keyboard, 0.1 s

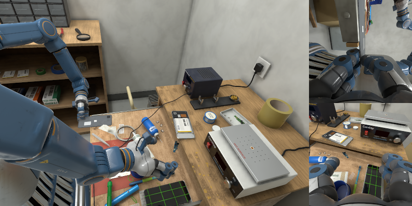R 58 482 310, 79 42 44, 49 0 -87, 85, tips 0 -55 116, 15 53 117, -16 53 117. L -300 659 616, 30 17 -94, 5 -98 -17, 0, tips 0 11 115, 15 -8 120, -15 -8 119. Camera 660, 6 66 75, 100 -8 0

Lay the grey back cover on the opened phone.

L> r11
